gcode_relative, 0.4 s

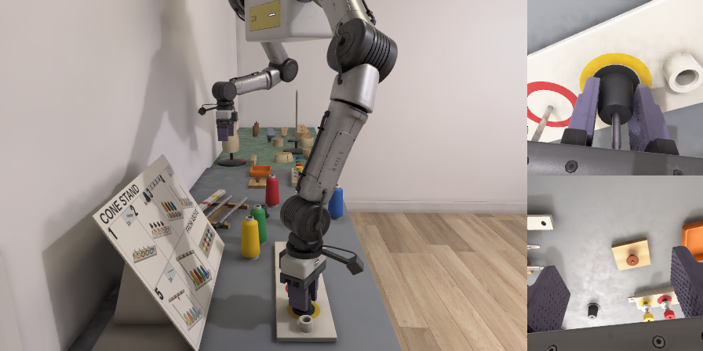R 110 -300 211, 0 0 -100, -57 -82 0, 94. L 289 560 39, 0 0 -100, 87 49 0, 29. Base. Camera 659 1133 497, -43 -86 -29, -89 45 -1

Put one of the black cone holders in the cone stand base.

T2 G91 G1 X0.0 Y0.0 Z0.0 A0.0 B0.0 C0.0 S46.2
